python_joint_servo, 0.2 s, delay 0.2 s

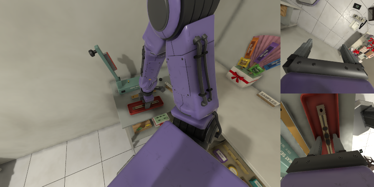R joints 156 0 -18 140 28 -21 -96, 325 -327 23, 0 0 -100, -90 44 0, 38. L joints 158 -14 -40 93 53 -95 -12, 460 401 302, 0 0 -100, 0 100 0, 94. Torso joints 673. Head -45 52. Camera 104 -53 582, 43 -43 -79, -71 -71 0
right.servo_j([2.721, 0.006, -0.306, 2.441, 0.481, -0.369, -1.673])
right.gripper.move(0.038)
left.servo_j([2.764, -0.243, -0.697, 1.621, 0.929, -1.658, -0.202])
left.gripper.move(0.094)
torso.move(0.673)
head.move(-0.786, 0.909)

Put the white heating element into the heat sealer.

right.servo_j([2.887, -0.099, -0.400, 2.458, 0.543, -0.600, -1.498])
left.servo_j([2.765, -0.244, -0.697, 1.622, 0.929, -1.658, -0.202])
head.move(-0.784, 0.909)
